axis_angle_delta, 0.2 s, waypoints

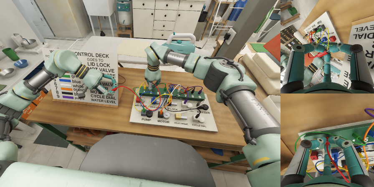R 581 -5 886, 5 -2 -100, -64 -77 -2, 7, tips 0 -11 146, 9 5 146, -11 7 145. L 441 181 974, 0 -71 -71, 0 71 -71, 13, tips 0 15 131, 14 -7 131, -11 -6 132. Base. Camera 99 10 1407, 62 7 -78, 12 -99 0

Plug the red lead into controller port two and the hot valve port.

right position: -0.1 0.0 -0.6; rotation: -0.43 0.89 0.12 0.3; gripper: 0.0; thumb: 0.0 0.9 -0.7; index: -1.3 -0.7 -1.1; middle: 1.3 -0.8 -1.0
left position: 0.1 0.0 0.0; gripper: 0.0; thumb: 0.0 -0.2 -0.1; index: -0.7 0.3 -0.4; middle: 0.6 0.2 -0.3
base: 0.0 0.0 0.0
